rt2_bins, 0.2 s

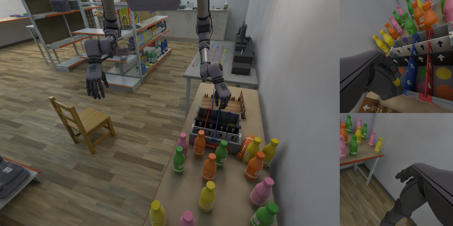R 266 -275 1066, 4 11 -99, 100 4 5, 96, tips 15 -12 123, 26 105 124, 5 106 125, -16 106 122, -40 102 103. L 208 365 906, 5 1 -100, -94 -34 -5, 20, tips 15 -29 125, 22 -65 125, 5 -64 125, -11 -40 66, -27 -37 60. Base. Camera 1009 70 1496, -78 -1 -62, 1 100 -2

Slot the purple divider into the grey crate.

0 128 128 128 128 128 128 0 128 128 128 128 128 128 128 128 128 128 128 128 128 128 128 103 128 128 128 130 170 199 128 128 128 128 128 128 128 128 128 128 128 128 128 128 128 128 128 128
